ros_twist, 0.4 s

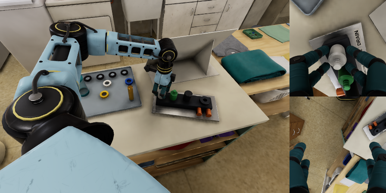R 541 -178 488, 0 0 -100, 0 100 0, 112, tips 19 -66 131, 19 66 131, -19 66 131, -19 -66 131. L 461 307 85, 0 -3 -100, 95 30 -1, 30, tips 19 23 131, 19 -23 131, -19 -23 131, -19 23 131. Base. Head 46 52. Camera 106 56 597, 42 44 -79, 72 -69 0

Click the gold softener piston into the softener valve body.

right_twist: {linear: {x: 0.001, y: 0.000, z: 0.000}, angular: {x: 0.00, y: 0.00, z: 0.00}}
right_gripper: {position: 0.112}
right_thumb: {thumb_x: 0.000, thumb_y: 0.000, thumb_z: 0.000}
right_index: {index_x: 0.000, index_y: 0.000, index_z: 0.000}
right_middle: {middle_x: 0.000, middle_y: 0.000, middle_z: 0.000}
right_ring: {ring_x: 0.000, ring_y: 0.000, ring_z: 0.000}
left_twist: {linear: {x: -0.010, y: 0.012, z: 0.093}, angular: {x: 0.00, y: 0.00, z: 0.00}}
left_gripper: {position: 0.029}
left_thumb: {thumb_x: 0.000, thumb_y: 0.000, thumb_z: 0.000}
left_index: {index_x: 0.000, index_y: 0.000, index_z: 0.000}
left_middle: {middle_x: 0.000, middle_y: 0.000, middle_z: 0.000}
left_ring: {ring_x: 0.000, ring_y: 0.000, ring_z: 0.000}
cmd_vel: {linear: {x: 0.000, y: 0.000}, angular: {z: 0.000}}
head: {pan: 0.00, tilt: 0.00}
